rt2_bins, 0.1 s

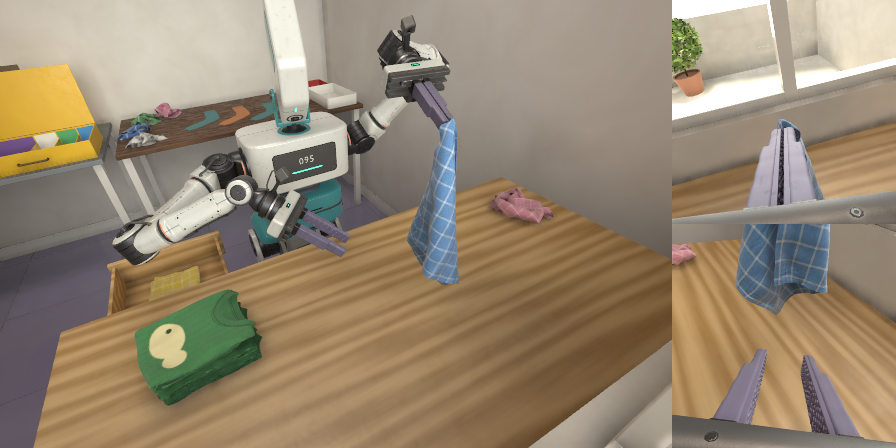R 474 -53 959, 53 67 -52, 79 -62 0, 40. L 559 135 1234, 92 -18 -36, -20 -98 -1, 2. Base. Camera 1015 -308 1450, -74 33 -59, 45 89 -6

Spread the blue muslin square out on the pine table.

0 128 131 128 128 128 127 175 128 128 128 128 128 140 255 128 128 128
